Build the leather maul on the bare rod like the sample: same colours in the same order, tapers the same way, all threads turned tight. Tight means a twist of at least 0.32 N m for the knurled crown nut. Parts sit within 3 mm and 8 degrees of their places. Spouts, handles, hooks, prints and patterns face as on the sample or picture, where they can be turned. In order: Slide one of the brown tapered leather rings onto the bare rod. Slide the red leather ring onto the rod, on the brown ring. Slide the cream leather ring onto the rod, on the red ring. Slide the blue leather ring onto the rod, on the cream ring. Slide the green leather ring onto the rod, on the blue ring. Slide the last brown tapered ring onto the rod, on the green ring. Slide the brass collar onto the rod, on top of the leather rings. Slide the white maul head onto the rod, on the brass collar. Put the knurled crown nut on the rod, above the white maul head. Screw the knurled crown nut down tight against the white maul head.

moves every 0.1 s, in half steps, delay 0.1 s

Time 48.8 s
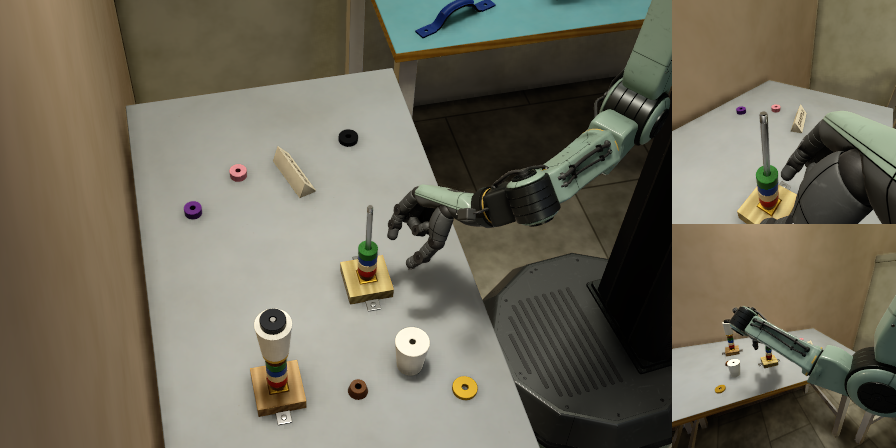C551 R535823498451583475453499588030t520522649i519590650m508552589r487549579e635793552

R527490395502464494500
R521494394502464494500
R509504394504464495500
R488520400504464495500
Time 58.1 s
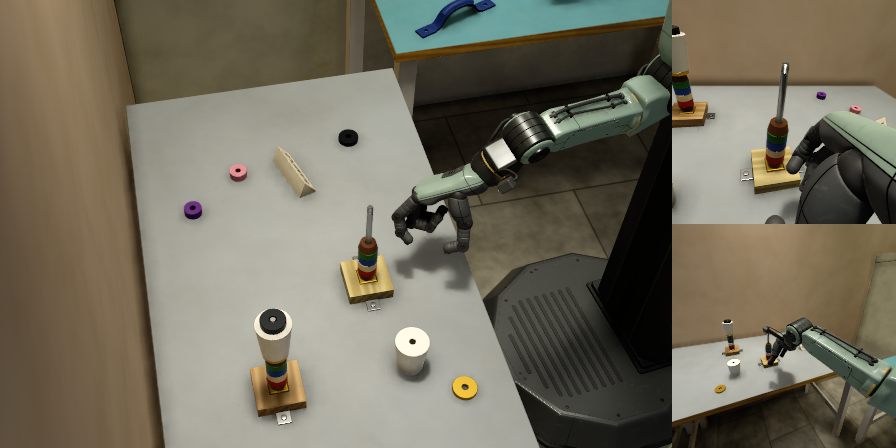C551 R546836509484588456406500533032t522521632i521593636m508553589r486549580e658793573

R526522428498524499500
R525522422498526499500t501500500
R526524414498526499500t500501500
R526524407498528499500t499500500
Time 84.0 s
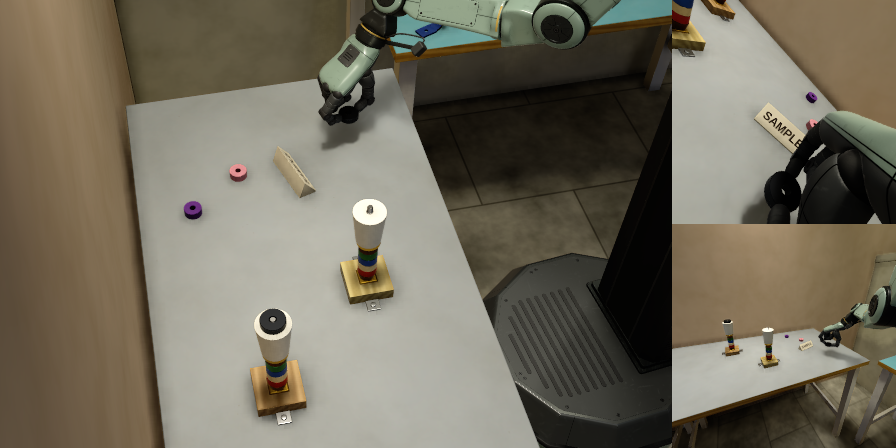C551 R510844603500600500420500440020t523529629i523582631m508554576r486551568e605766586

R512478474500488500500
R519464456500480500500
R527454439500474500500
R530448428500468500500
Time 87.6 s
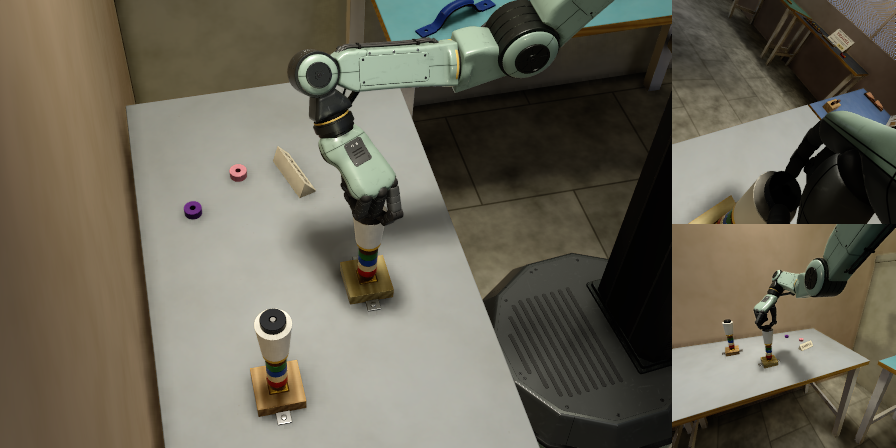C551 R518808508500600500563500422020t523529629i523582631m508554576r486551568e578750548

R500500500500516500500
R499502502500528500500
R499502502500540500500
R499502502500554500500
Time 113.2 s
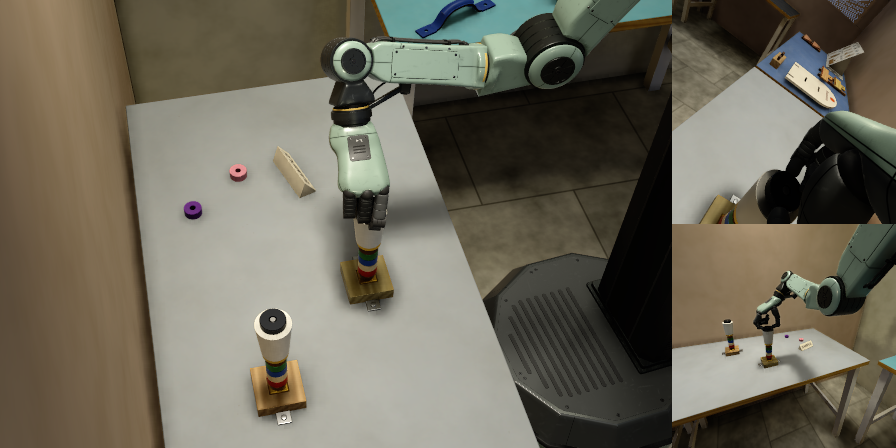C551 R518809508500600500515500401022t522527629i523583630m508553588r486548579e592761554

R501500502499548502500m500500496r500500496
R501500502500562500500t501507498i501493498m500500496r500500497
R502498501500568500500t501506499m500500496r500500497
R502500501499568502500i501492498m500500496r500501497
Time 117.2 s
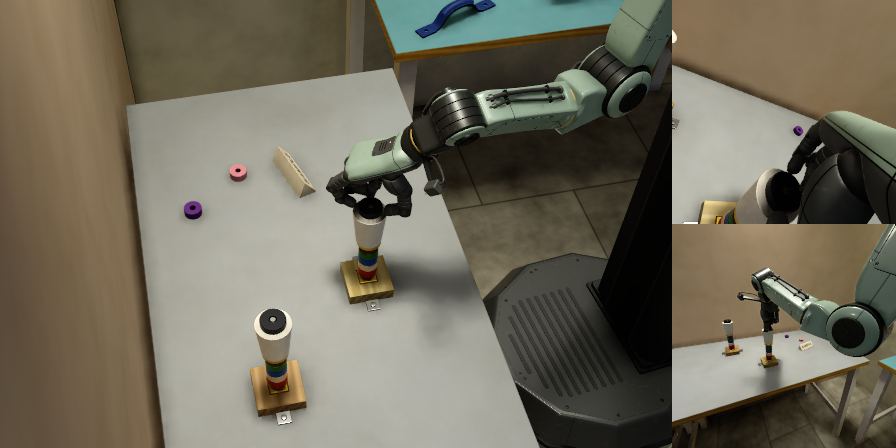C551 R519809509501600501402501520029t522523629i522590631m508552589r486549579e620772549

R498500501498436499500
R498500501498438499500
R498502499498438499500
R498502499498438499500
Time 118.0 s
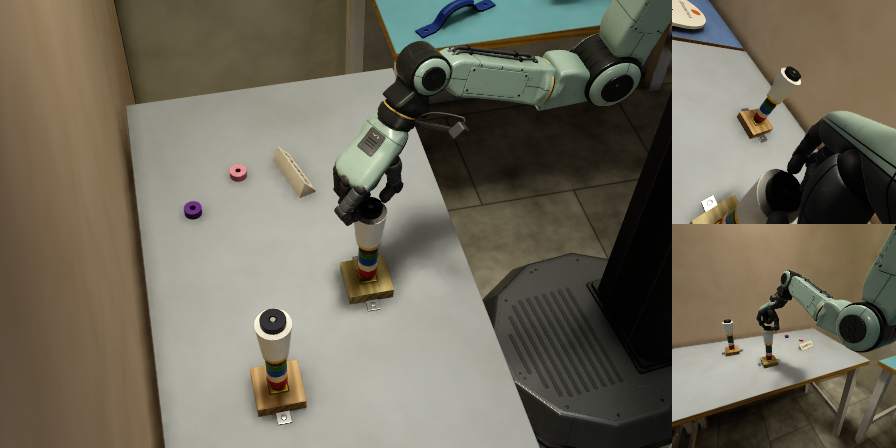C551 R518809509500600500429500430029t522523629i522590631m508552589r486549579e618772556

R499500498498430499500
R499500498499430498500
R498500499501432498500
R500500500501432498500t500501500i500499500
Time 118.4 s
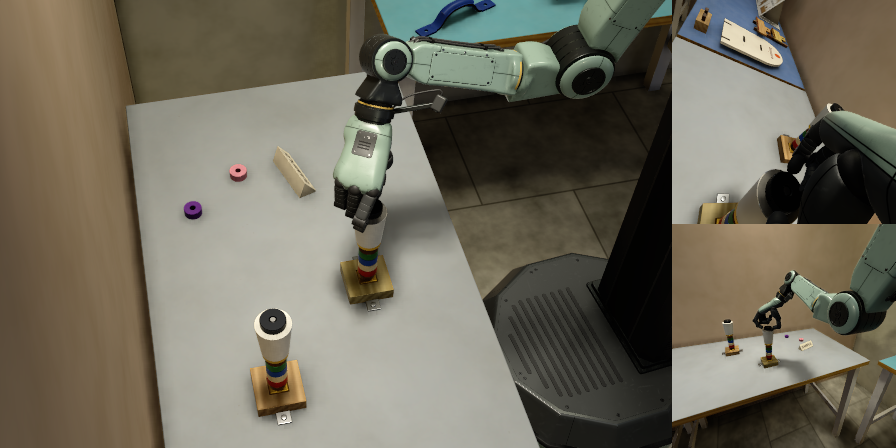C551 R518809509500600500474500404029t522523629i522590631m508552589r486549579e606768556

R500500500501442498500t501504500i501496500
R501500498501454498500t501507500
R501500498501468498500t500505500i500495500
R500498500500482500500t500503500i500495500
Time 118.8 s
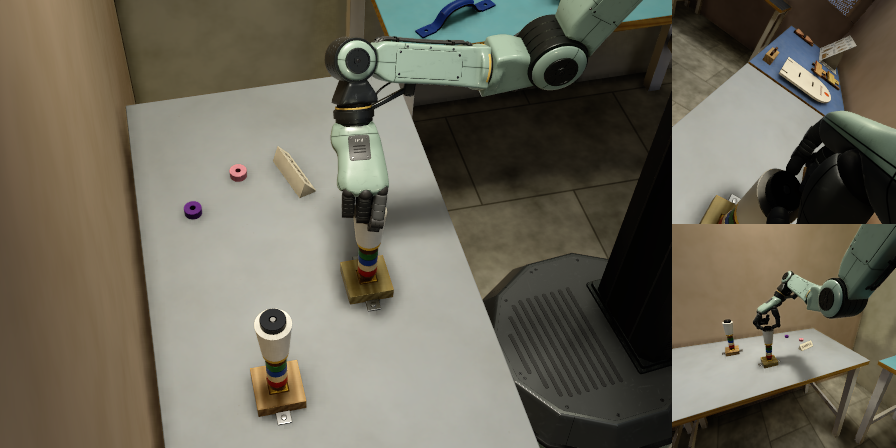C551 R518810508500600500514500401022t522528629i523586631m508552589r486549579e594762555

Rt500498499i500499499
R502500501500506500500t500501498i500498498m500500499r500500499
R500500500501522498500t500505498i501495498m500500496r500500496
R499500502501536498500t500506498i501494498
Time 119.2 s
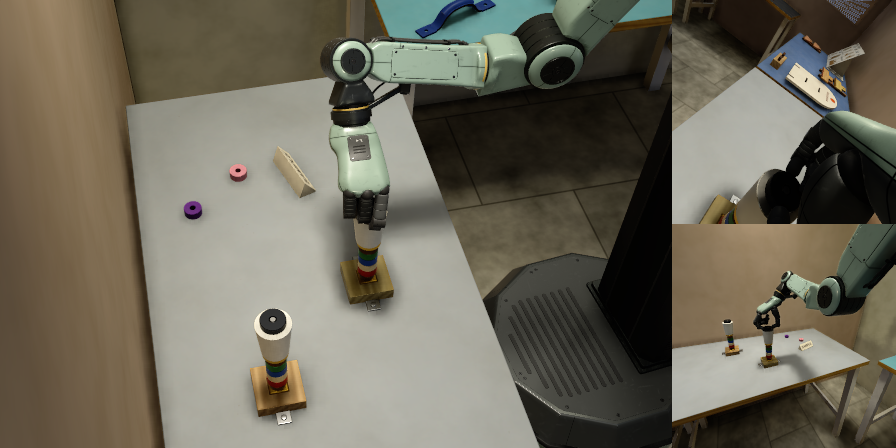C551 R518810508500600500515500401021t522528628i523584630m508552589r486549579e592761554

R501498502500552500500t501505499m500500496r500500496
R501500502499564502500t501507499i501493499m500500496r500500497
R502500501499568502500m500500496r500501497
R502500501500568500500i501493498m500500496r500501497
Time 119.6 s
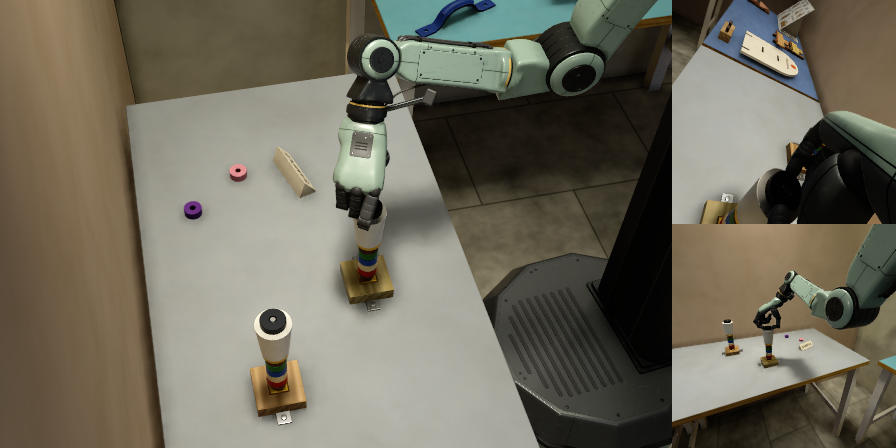C551 R518810509501600500474500403019t522529628i523583630m508552583r486549574e602766556

R502500501502570501500t501507498m500500496r500501497
R502500501502570501500
R502500501499568502500m500501497r500501497
R502500501501566502500
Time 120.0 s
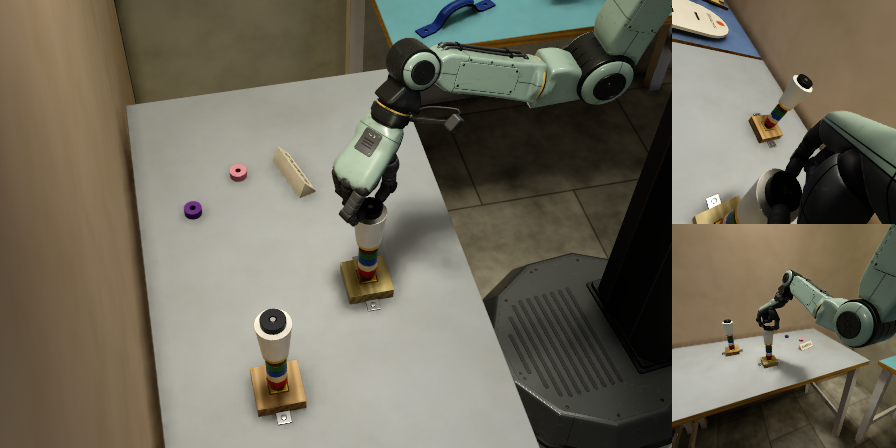C551 R518810509501600500429501430019t522529629i523583630m508553578r486550570e615771557

R502500501502564501500
R502500501502564501500m500501499r500501499
R502500499502564501500
R502500499502562501500
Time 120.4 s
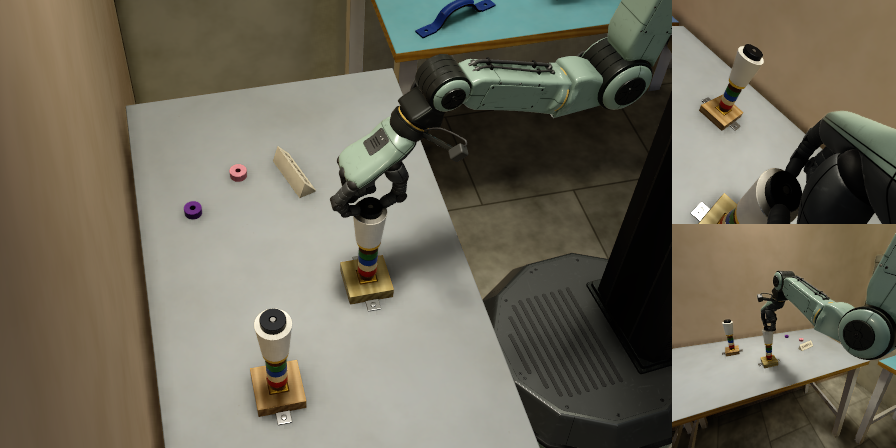C551 R519810510501600500404501472020t522529629i523583630m508554576r486551568e622773555

R502500499502564501500
R501500498502564501500
R501500498502566501500
R501500498502568501500
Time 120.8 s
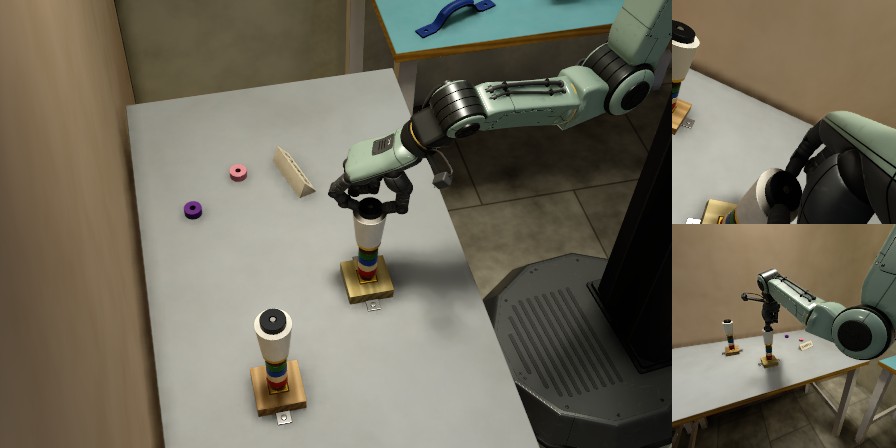C551 R519810510500600499402500520020t522529629i523583630m508554576r486552568e622773551

R501500498501570498500
R501500498501570498500
R501500498502570499500
R502500499503570497500
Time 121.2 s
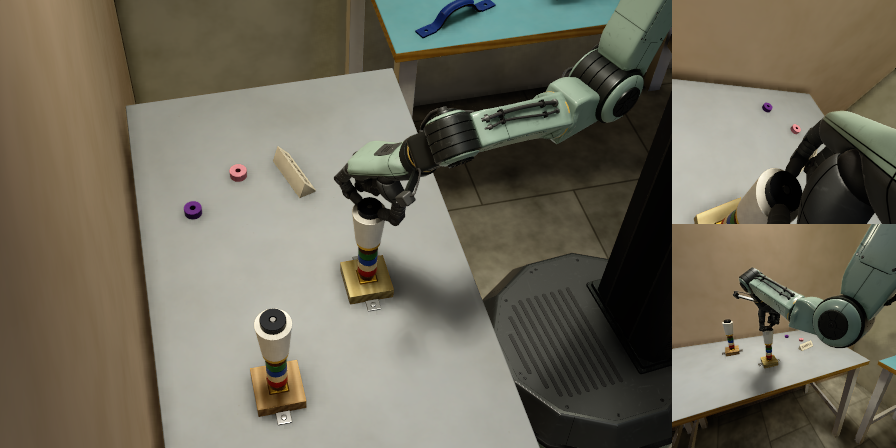C551 R519810509499600499425500567020t522529629i523583630m508554576r486552568e615769543

R502498499503564497500t501504499i501496499
R501498498502552499500t500501500i500499500
R501498498501536498500t500499500i500501500
R500500500501516498500
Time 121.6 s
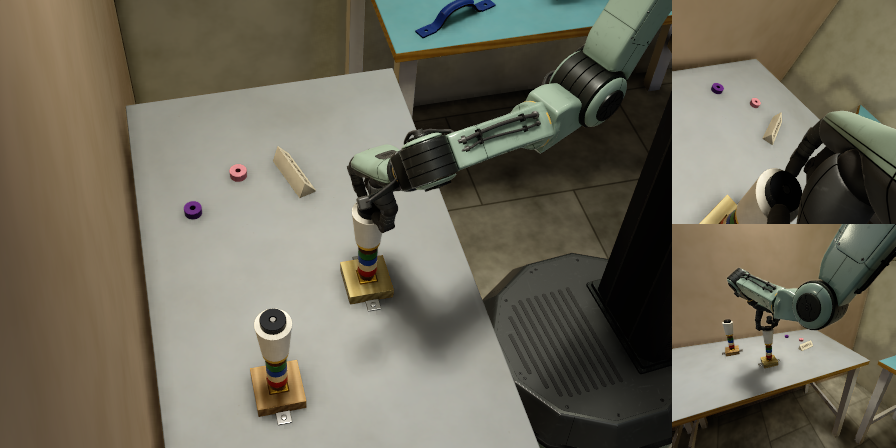C551 R519810509499600500460500592021t522529629i523584631m508554576r486552568e605763534

R500500500501504498500t500499500
Rt500498500i500501500
Rt500495500i499504500
R500500500t500494499i499506499m500499505r500498505
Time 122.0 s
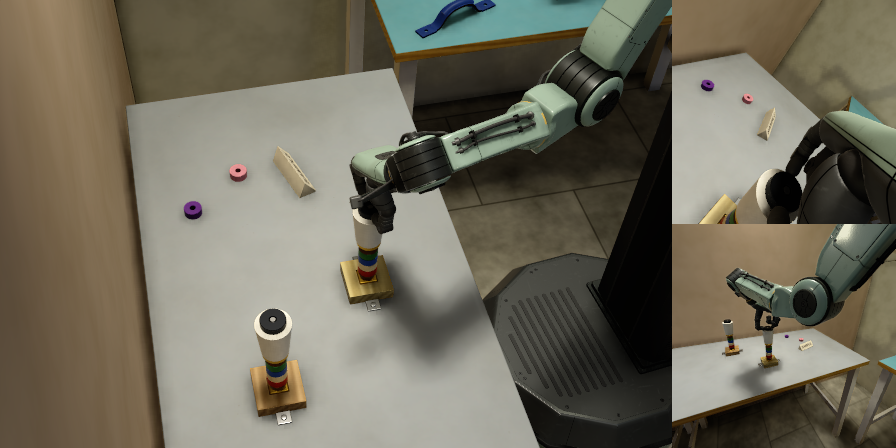C551 R520810509500600500464500593024t522527629i523585631m508554576r486552568e603762533

Rt500497500i499504500m500499507r500497508
R500500500500498500500i500501500m500500507r500497508
R500500500500486500500t500501500m500500507r500499506
R501500502500472500500m500499506r500500504
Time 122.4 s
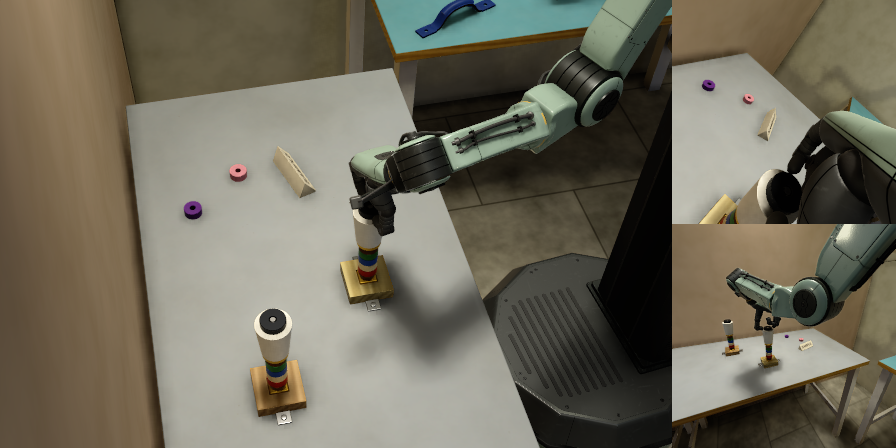C551 R519810509500600500463500593030t522522629i522590630m508553584r486548576e603762533

R501500502500452500500
R499498502500434500500m500500502
R499500502500426500500
R499500502498424499500r500500501
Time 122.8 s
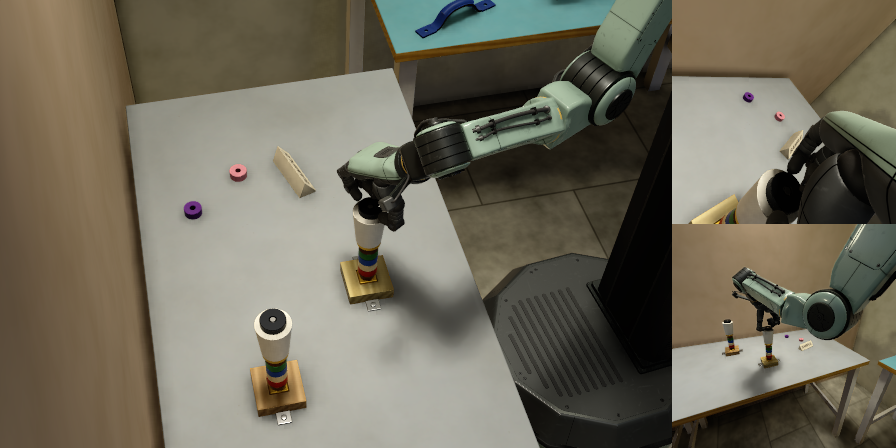C551 R519809509501600501429500570029t522523629i522589630m508553589r486548579e611767539

R498500501498426501500
R498500501498426501500
R498500501499428502500
R498500501499430502500
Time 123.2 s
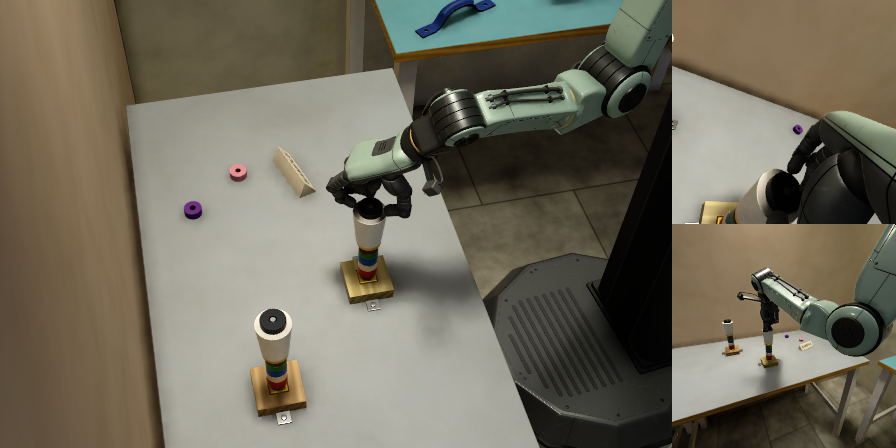C551 R519809509501600500402501521029t522523629i522589630m508553589r486548580e620772549

R500500500498434499500
R498500499498438499500
R498502499498438499500
R498500499498438499500
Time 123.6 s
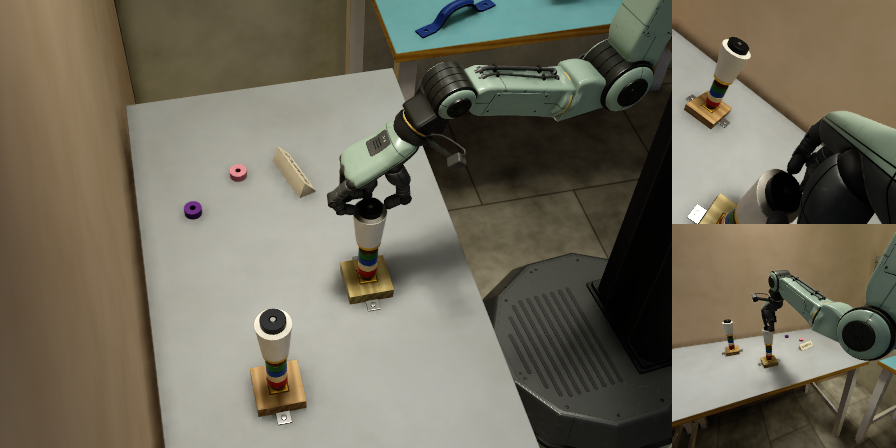C551 R519809509500600501404501472029t522523629i522589630m508553589r486548580e623773554

R498500499498438499500
R498500499498438499500
R498500499498436499500
R498500499500432500500
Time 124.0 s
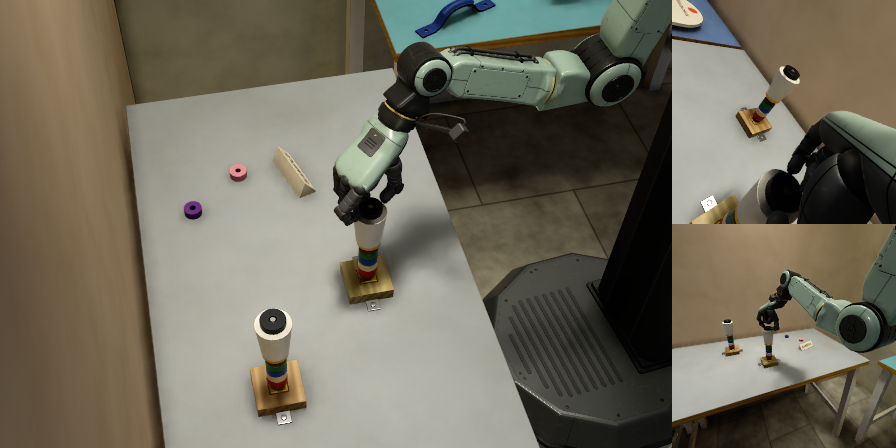C551 R518809509500600500428500431029t522523629i522589630m508553589r486548580e618772556

R498500499500428500500
R498500499499426498500
R501500498499426498500
R501500498501426498500
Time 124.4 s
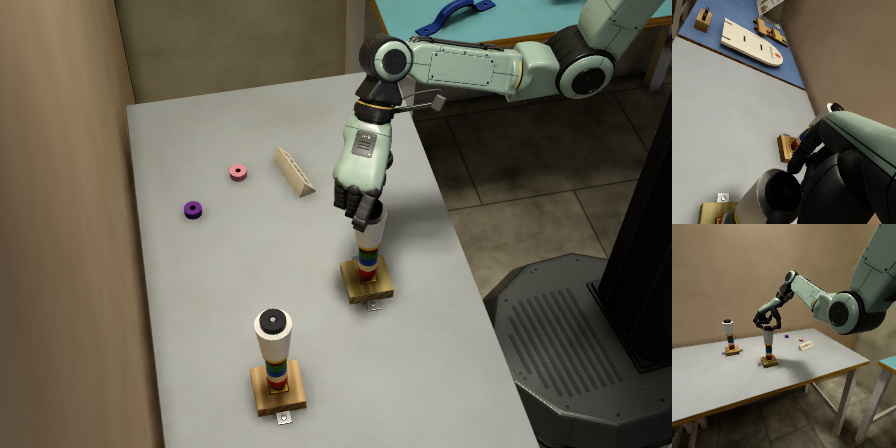C551 R518810509500600500474500403029t522523629i522589630m508553589r486548580e606768556

R500500500501426498500
R501498498501426498500
R501498498501426498500i500499500
R501500498501436498500t500503500i500496500
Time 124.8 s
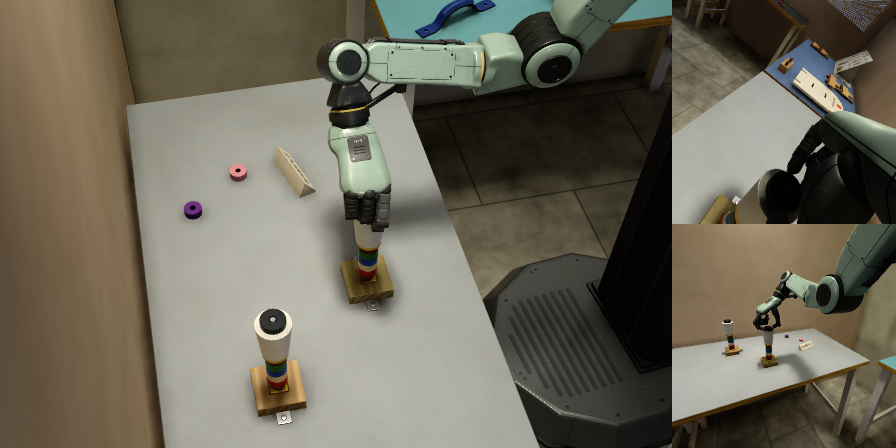C551 R518810509500600500523500403029t522523629i522589630m508553589r486548580e590760554

R501500498500450500500t500504500i500495500
R501500498500466500500t500504500i501495500
R500498500501478498500t500504500i501495500
R500498500502492499500t500501500i500499500
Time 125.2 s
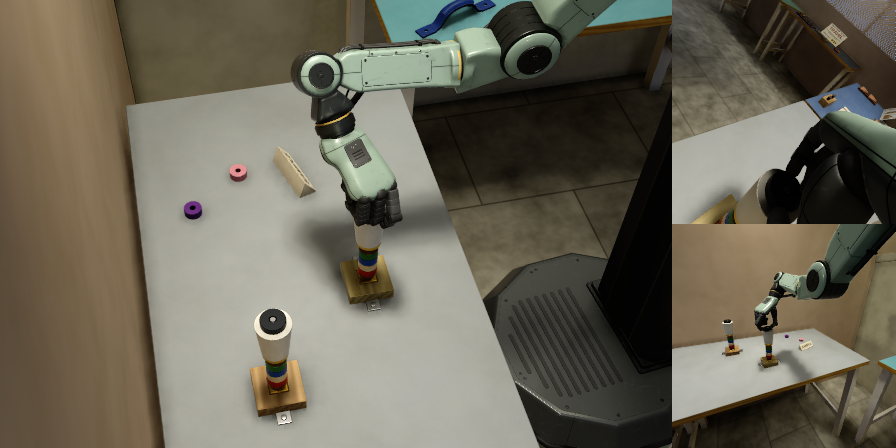C551 R518810508500600499560499420023t522527629i523584631m508553589r486548580e580751550

R500500500502504501500t500501499i500497498r500500499
R499500502500518500500t500504498i501495497m500500496r500500496
R499498502500532500500t500506498i501493497
R499498502500550500500i501494498m500500496r500500496
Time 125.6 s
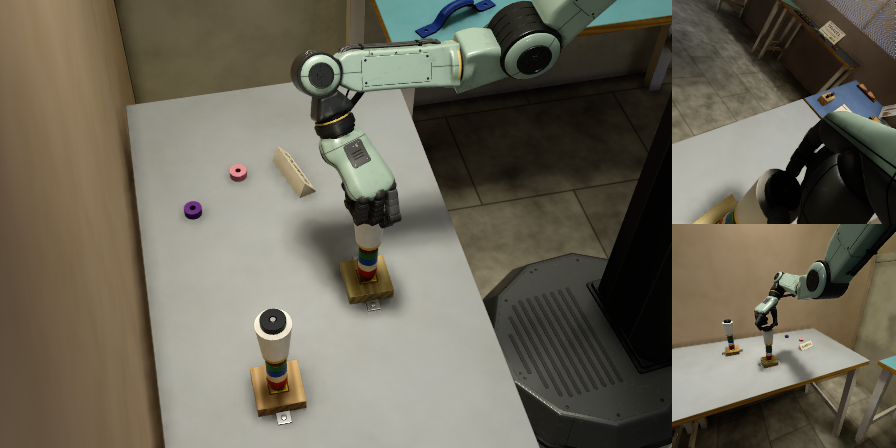C551 R518810508501600500555500416021t522528628i523583630m508553587r486548577e580751550

R499498502499566502500t501506499i501493499m500500496r500500497
R501498502499574502500m500500496r500500497
R503500503500574500500t501506498i501492498m500500496r500501497
R501500502500574500500m500500496r500501497
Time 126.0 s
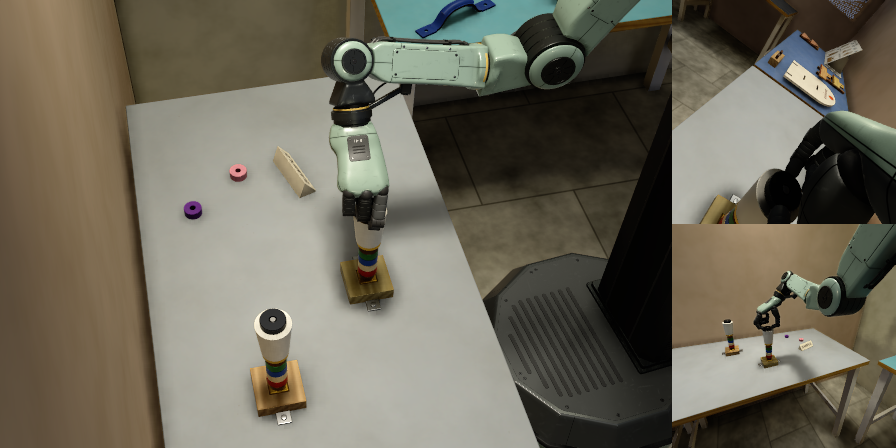C551 R518810509500600500508500400020t522528629i523583631m508553581r486549573e592761554

R499500502499574502500r500501497
R501500502499574502500m500500497r500501497
R501500502500574500500
R502500501502572501500m500501498r500501498
